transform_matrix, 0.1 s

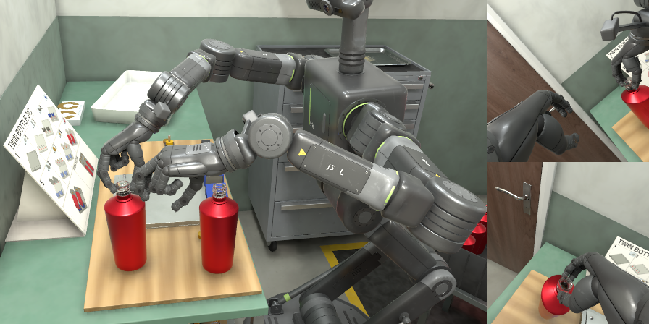R 589 194 223, 1 26 -96, 100 -1 1, 23, tips 16 26 124, 24 65 125, 6 64 126, -10 43 56, -22 42 50. L 513 397 313, 42 -8 -91, -89 15 -43, 40, tips 15 -19 124, 24 -75 126, 7 -74 125, -10 -40 66, -21 -39 59. Base. Camera 536 1123 762, -19 -87 -46, -98 19 5
right matrix: 0.006 1.000 0.010 0.589 0.965 -0.008 0.263 0.194 0.263 0.008 -0.965 0.223; gripper: 0.023; thumb: 0.016 0.026 0.124; index: 0.024 0.065 0.125; middle: 0.006 0.064 0.126; ring: -0.010 0.043 0.056; little: -0.022 0.042 0.050
left matrix: -0.172 -0.892 0.418 0.513 -0.985 0.155 -0.077 0.397 0.004 -0.425 -0.905 0.313; gripper: 0.040; thumb: 0.015 -0.019 0.124; index: 0.024 -0.075 0.126; middle: 0.007 -0.074 0.125; ring: -0.010 -0.040 0.066; little: -0.021 -0.039 0.059
base: 0.000 0.000 0.000

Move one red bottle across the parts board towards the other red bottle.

right matrix: 0.006 1.000 0.010 0.589 0.964 -0.008 0.264 0.194 0.264 0.008 -0.964 0.221; gripper: 0.008; thumb: 0.018 0.048 0.117; index: 0.023 0.056 0.122; middle: 0.006 0.053 0.121; ring: -0.010 0.043 0.055; little: -0.021 0.041 0.051
left matrix: -0.173 -0.892 0.419 0.513 -0.985 0.155 -0.076 0.397 0.003 -0.426 -0.905 0.313; index: 0.024 -0.075 0.125; ring: -0.010 -0.040 0.065; little: -0.021 -0.039 0.060
